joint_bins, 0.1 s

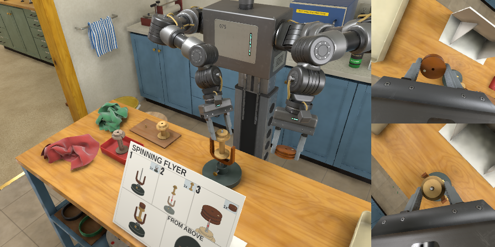R joints 103 -12 -103 78 -53 2 -57, 530 195 1068, 22 41 -88, 88 -47 0, 54. L joints 127 53 -122 95 -71 7 146, 592 452 1154, 36 2 -93, 27 -96 8, 55. Torso joints 798. Camera 1250 666 1736, -61 -54 -58, -63 77 -6

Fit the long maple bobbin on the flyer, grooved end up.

126 128 127 127 129 127 128 168 128 128 128 128 128 128 128 104 128
